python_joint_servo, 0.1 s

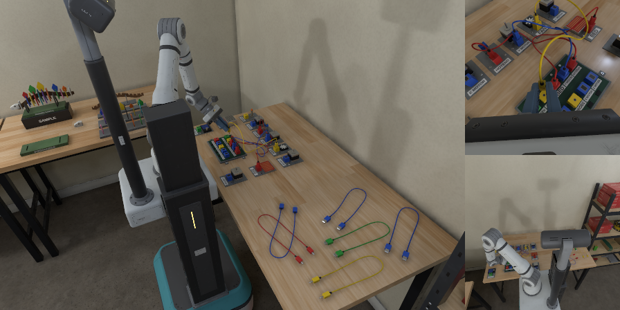R joints 33 34 130 115 -51 161, 271 -327 94, -52 -50 -69, -70 71 0, 11. Torso joints 497. Base. Camera -989 101 910, 76 -27 -60, -38 -92 -7
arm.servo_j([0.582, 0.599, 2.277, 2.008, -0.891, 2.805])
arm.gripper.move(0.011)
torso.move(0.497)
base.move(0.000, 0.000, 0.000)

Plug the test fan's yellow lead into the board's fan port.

arm.servo_j([0.571, 0.653, 2.273, 1.972, -0.872, 2.867])
arm.gripper.move(0.000)
